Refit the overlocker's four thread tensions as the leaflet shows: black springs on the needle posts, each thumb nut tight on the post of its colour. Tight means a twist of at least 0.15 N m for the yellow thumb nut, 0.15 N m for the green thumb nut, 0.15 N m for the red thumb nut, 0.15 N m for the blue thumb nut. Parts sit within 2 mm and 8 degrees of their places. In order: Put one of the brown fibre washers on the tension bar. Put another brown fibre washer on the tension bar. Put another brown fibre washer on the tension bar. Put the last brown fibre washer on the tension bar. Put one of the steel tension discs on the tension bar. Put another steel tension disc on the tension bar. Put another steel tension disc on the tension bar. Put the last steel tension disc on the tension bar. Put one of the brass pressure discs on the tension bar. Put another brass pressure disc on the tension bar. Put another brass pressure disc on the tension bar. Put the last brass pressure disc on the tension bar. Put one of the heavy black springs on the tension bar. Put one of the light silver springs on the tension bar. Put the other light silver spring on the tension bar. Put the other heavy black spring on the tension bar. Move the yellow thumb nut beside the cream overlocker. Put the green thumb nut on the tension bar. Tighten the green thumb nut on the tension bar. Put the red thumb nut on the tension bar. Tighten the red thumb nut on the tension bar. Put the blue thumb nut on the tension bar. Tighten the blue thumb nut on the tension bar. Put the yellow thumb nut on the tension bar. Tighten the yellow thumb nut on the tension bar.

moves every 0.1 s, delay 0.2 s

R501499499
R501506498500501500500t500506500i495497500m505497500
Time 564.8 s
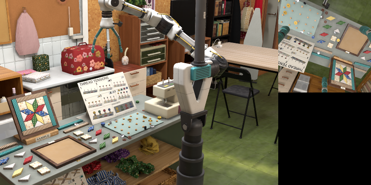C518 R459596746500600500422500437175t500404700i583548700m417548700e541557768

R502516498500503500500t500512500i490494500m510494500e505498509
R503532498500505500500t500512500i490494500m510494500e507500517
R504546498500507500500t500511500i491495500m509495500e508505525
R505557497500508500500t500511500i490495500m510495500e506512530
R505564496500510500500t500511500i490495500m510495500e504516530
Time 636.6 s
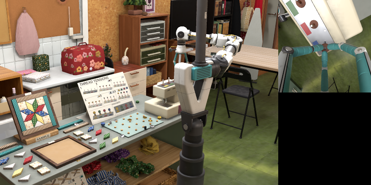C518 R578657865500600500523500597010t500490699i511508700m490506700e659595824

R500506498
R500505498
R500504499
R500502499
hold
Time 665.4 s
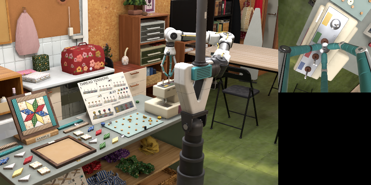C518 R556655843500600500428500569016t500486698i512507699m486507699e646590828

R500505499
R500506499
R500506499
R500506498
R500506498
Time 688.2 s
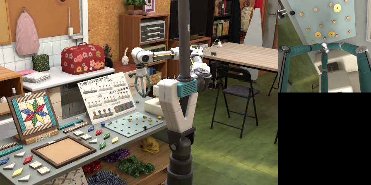C518 R514677803512599512499488599017t500485698i512507699m487507699e596608806

R536465553498506503500e533500493
R538466553498506503500e529500493
R541468551498506503500e527501493
R545469549498506503500e525501493
R549472547498506503500e526503492
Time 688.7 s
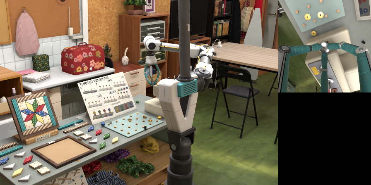C518 R528663826508599507508492599017t500485698i512507699m487507699e611608803

R553475544498506503500e525504492
R557480540498506503500e525506492
R558484535498506503500e525505491
R553489527498505503500e524507491
R544494519499504502500
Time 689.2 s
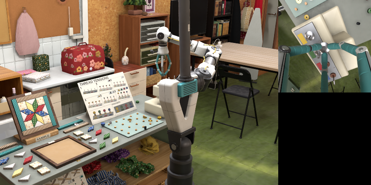C518 R551652847503600502518497598017t500485698i512507699m487507699e624609799

R531500511499503501500
R519504505
R509504501
R503502499
hold
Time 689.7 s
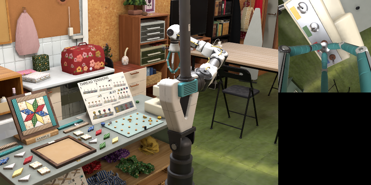C518 R566652854500600500523500597017t500485698i512507699m487507699e630611796

hold
hold
R501502499
R503505499
R504507499
R504507499
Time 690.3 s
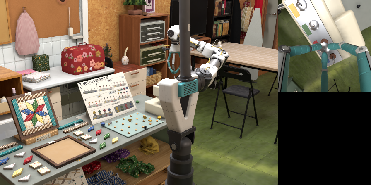C518 R566653854500600500523500597017t500485698i512507699m487507699e631612796

R502505499
R501505499
R500504498
R500505498
R500505498
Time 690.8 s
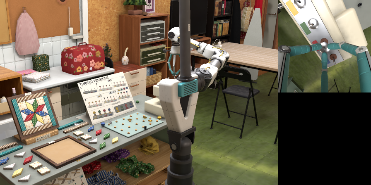C518 R567656854500600500523500597017t500485698i512507699m487507699e632613796

R500506498
R500505498
R500505498
R500503499
hold
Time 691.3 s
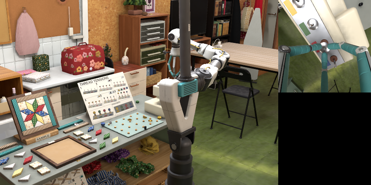C518 R567659854500600500523500597017t500485698i512507699m487507699e633614795

R499501499
R500501498t500506498i491495496m510494496
Rt500507498i490494496m512494496
R501500499t500504499i493496497m508496497
hold
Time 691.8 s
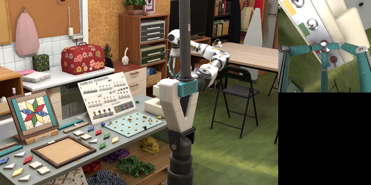C518 R567660854501600500523500597016t500485698i512507698m487507699e633614795

R500500499
R500500498i493496498
hold
hold
hold
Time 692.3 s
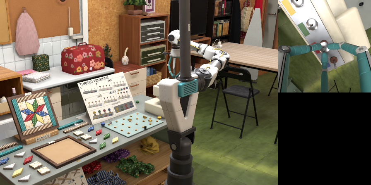C518 R567660854500600500523500597017t500485698i512507698m487507699e633614795

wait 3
R500498498
hold
hold
R500504498
R500510498
R500514498
R500513498
R500510498
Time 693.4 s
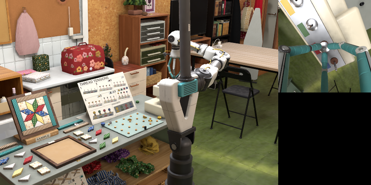C518 R567663854500600500523500597016t500485698i513507699m488507699e634615795

R500506498
R500503498
hold
hold
Rt500505499m508495497
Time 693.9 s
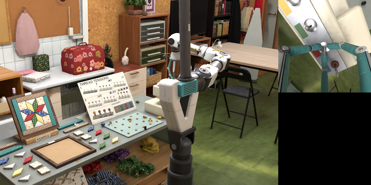C518 R567666854500600500523500597016t500485698i513507699m488507698e634616795

Rt500501499i496498498m504498498
Rt500495501i504502500m496502500
R500499498t500490501i509505501m491505501
Rt500489502i510506502m490506502
Rm493504501
Rt500498500
hold
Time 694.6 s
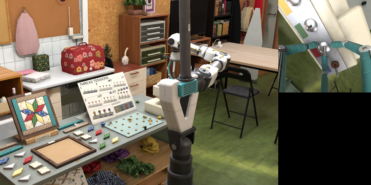C518 R567666854500600500523500597036t500475700i521512700m479512700e634616795

Ri500500499
R500495498
R500491498
R500485498
R498479497
R493470493501500501500
R485464486
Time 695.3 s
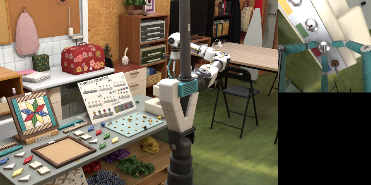C518 R567664854500600500523500597039t500474699i522513699m478513699e634615795

R472465474502500502500e492488502
R460471463502500502500
R451478455503500503500
R448483453503500503500
R446486453503500504500
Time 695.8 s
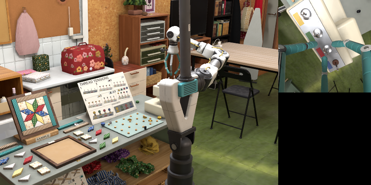C518 R558651846498600502523498597039t500474699i522513699m478513699e630611796

R445489454502500504500
R443493456502500504500e475488508
R442497457502500503500e472486508
R441502459503500503500e470487508
R440506461503500504500e467489508
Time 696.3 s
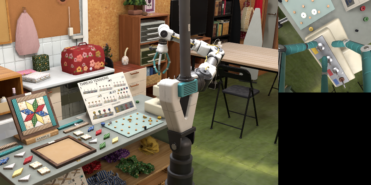C518 R537647830494600506523495597039t500474699i522513699m478513699e623607799

R440512464503500504500
R439516467503500504500
R439520469503500504500
R439523471503500504500
R440527474503500504500
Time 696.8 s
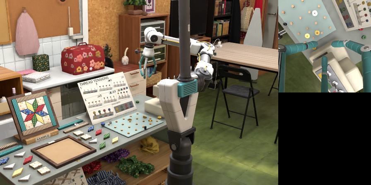C518 R510651814490599511523491597039t500474699i522513699m478513699e604602803

R440530476503500504500e456503504
R441532478503500504500
R441532478503500504500
R441532477503500504500
R441532478503500504500
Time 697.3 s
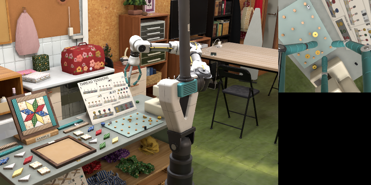C518 R487662805486598515524489596039t500474699i522513699m478513699e588602805

R441532478504499504500
R441532478504499505500e450514492
R441532477504500505500e449514489
R441532477503500504500e448516486
R441532478503500504500e447518483
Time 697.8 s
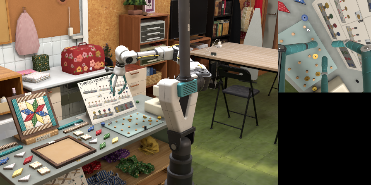C518 R462675797481596519524486596039t500474699i522513699m478513699e565607803

R440533478503500504500e447522480
R441532478504500504500e449521477
R441533478504500504500e450524474
R441532478504499505500e450524471
R441532478504499505500e451525467
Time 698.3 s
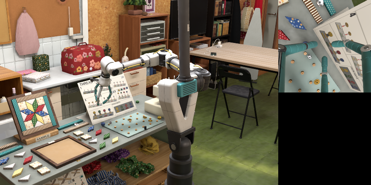C518 R437689789477595523525483595039t500474699i522513699m478513699e543614795

R441532478504500505500e452525463
R444532479504500504500e453526459
R452532485503500504500e461527463
R463532492e471526469
R476527499502500502500e481522477
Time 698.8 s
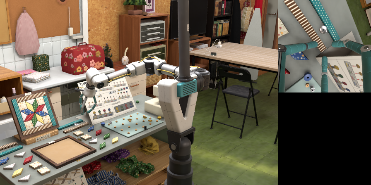C518 R410704780472592528526479594039t500474699i522513699m478513699e518625778

R486521502e490517485
R494513502
hold
hold
hold
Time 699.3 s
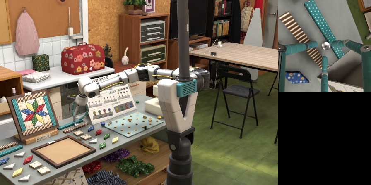C518 R401714780470591529526478594039t500474699i522513699m478513699e513631771

hold
R501504503500500501500
R502509507499499502500
R503514510
R502514511499499503500
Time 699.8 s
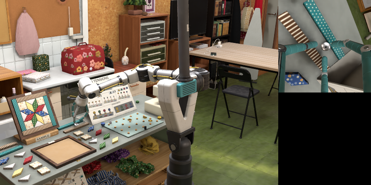C518 R401715780470591529526478594039t500474699i522513699m478513699e513632772

R500514508499500502500
R498513506
R497511503
R496509502
R497507501
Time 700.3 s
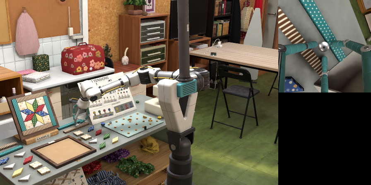C518 R401721784467590528526481594039t500474699i522513699m478513699e515636773

R498505501
R499503500
hold
hold
hold
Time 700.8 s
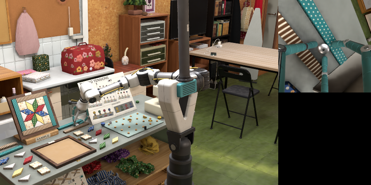C518 R400724785467590528526481594038t500474699i522513699m479513699e514638772

Rt500504500i496498500m503498500
hold
Rt500504500
Rt500504500i497498500m503498500
Rt500504501i497498501m503498501
Rt500504501i497498501
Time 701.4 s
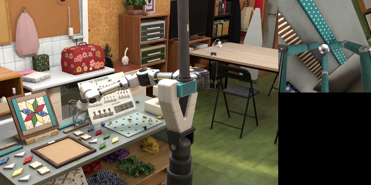C518 R400724785467590528526481594029t500479699i518511699m482511699e514639771

Rt500499500i496498500m498500500
Ri495497499
Ri494497499
R501500499
hold
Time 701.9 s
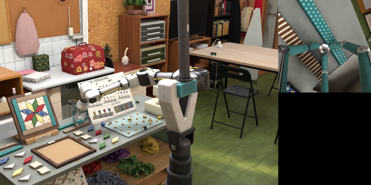C518 R400724785467590528526480594028t500480700i517510700m481511699e514638772

Ri494497499
hold
hold
Ri494497499
hold
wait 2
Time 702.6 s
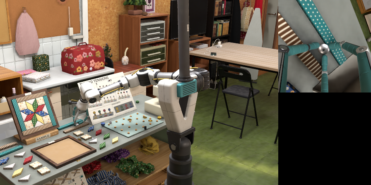C518 R400724786467590528527480594027t500480700i515509700m481511699e514638772

hold
Ri494497499
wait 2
Rt500503499i495497498m503498499
Rt500508498i490494496m509495498
Rt500511497i484491494m513492496
Rt500508497i487493495m509495497
Rt500508497i486492495m511493496
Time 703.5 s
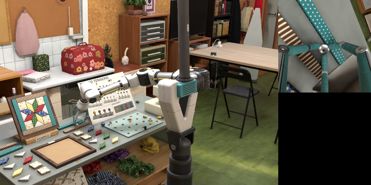C518 R400724786467590528527480594021t500483699i513507699m485509698e514638772

Rt500508498i486492495m512493496
hold
Rt500508498
hold
hold
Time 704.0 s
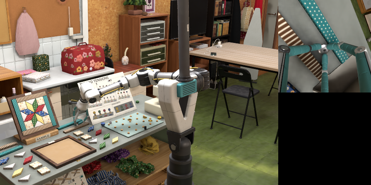C518 R400724785467590528526480594018t500485698i511506699m485509698e514638772

R502497498
R504492496e502493503
R507484494
R512475493t500504499i492496497m508496497
R523466494499500499500t500502500i497498500m503499500
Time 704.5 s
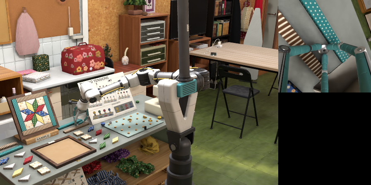C518 R401722785467590528527481594002t500490696i502501695m492504696e515636773

R535458497498500498500t500503500i495498499m504498499
R538460499498500497500t500498503i503502504m498501504e527473529
R527473500t500498503i502501503m498501503
Rt500500502i501501503m500500502
Rt500504500i498499500m504498500
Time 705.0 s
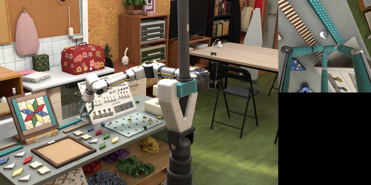C518 R412709784468591527526481595004t500489699i504502698m491505698e523629782

Rt500505500i498499500
Rt500505500m504498500
R501496499t500505500m505498500
R501492499t500502499m501499499
R503485498t500506498i493495497m506496497
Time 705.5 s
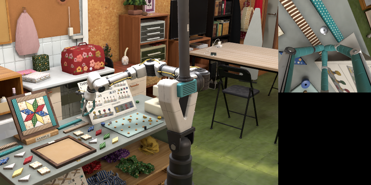C518 R414708784469592526526482595000t500493700i504503700m494504700e525626784

R507479497499500499500i492495497m507496497
R520478494496500496500t500506498
R535481490493500492500
R549483487491500489500m506497498e523484517
R557485484490500488500e528484519
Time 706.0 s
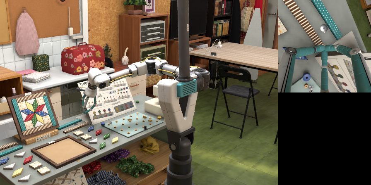C518 R417702783471593524526483595000t500494700i504503700m494503700e527623785

R561485483490500487500e530486519
R562486482489500487500e530488518
R560487483489500486500t500505498i493496497
R556488484490500487500
R547489487491500489500
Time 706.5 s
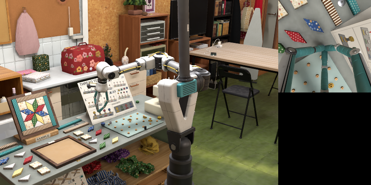C518 R444696775488599509523494597000t500494700i504503700m494503700e541616795

R538492489493500491500
R524494493t500504498
hold
R504498497499500498500
R501499498i494496497
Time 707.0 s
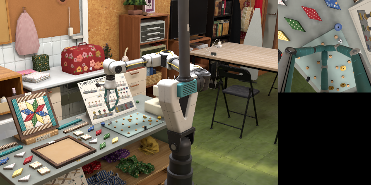C518 R459693771499600501523500597000t500494699i504503700m494503700e547615798

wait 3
Rm505497498
R500499499i494497498
R501499500
hold
hold
